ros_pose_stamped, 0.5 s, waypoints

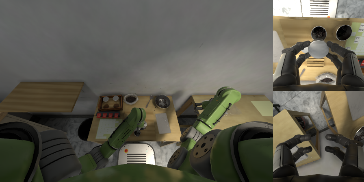R 367 -494 189, 0 0 -100, 43 90 0, 34, tips 18 -25 131, 18 25 131, -18 25 130, -18 -25 130. L 287 -9 103, -1 0 -100, 1 100 0, 42, tips 19 29 146, 18 -29 146, -18 -29 146, -18 29 146. Base. Head 0 55. Camera 104 -2 855, 57 0 -82, 0 -100 0
right_pose: {position: {x: 0.3674, y: -0.4938, z: 0.1886}, orientation: {x: 0.221, y: 0.975, z: 0.002, w: 0.001}}
right_gripper: {position: 0.0340}
right_thumb: {thumb_x: 0.0185, thumb_y: -0.0250, thumb_z: 0.1309}
right_index: {index_x: 0.0184, index_y: 0.0249, index_z: 0.1308}
right_middle: {middle_x: -0.0184, middle_y: 0.0250, middle_z: 0.1304}
right_ring: {ring_x: -0.0184, ring_y: -0.0253, ring_z: 0.1304}
left_pose: {position: {x: 0.2873, y: -0.0086, z: 0.1025}, orientation: {x: -0.004, y: -1.000, z: -0.002, w: 0.005}}
left_gripper: {position: 0.0416}
left_thumb: {thumb_x: 0.0192, thumb_y: 0.0287, thumb_z: 0.1458}
left_index: {index_x: 0.0184, index_y: -0.0289, index_z: 0.1462}
left_middle: {middle_x: -0.0184, middle_y: -0.0289, middle_z: 0.1458}
left_ring: {ring_x: -0.0184, ring_y: 0.0288, ring_z: 0.1461}
base: {forward: 0.0000, left: 0.0000, turn_left: 0.000}
head: {pan: -0.002, tilt: 0.959}

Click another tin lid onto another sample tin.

right_pose: {position: {x: 0.3676, y: -0.4940, z: 0.1884}, orientation: {x: 0.221, y: 0.975, z: 0.002, w: 0.001}}
right_gripper: {position: 0.0342}
right_index: {index_x: 0.0184, index_y: 0.0252, index_z: 0.1309}
right_middle: {middle_x: -0.0184, middle_y: 0.0252, middle_z: 0.1305}
right_ring: {ring_x: -0.0184, ring_y: -0.0255, ring_z: 0.1305}
left_pose: {position: {x: 0.2731, y: -0.0083, z: 0.0729}, orientation: {x: -0.004, y: -0.993, z: 0.001, w: 0.120}}
left_gripper: {position: 0.0266}
left_thumb: {thumb_x: 0.0182, thumb_y: 0.0072, thumb_z: 0.1388}
left_index: {index_x: 0.0184, index_y: 0.0031, index_z: 0.1342}
left_middle: {middle_x: -0.0184, middle_y: 0.0031, middle_z: 0.1338}
left_ring: {ring_x: -0.0184, ring_y: -0.0032, ring_z: 0.1338}
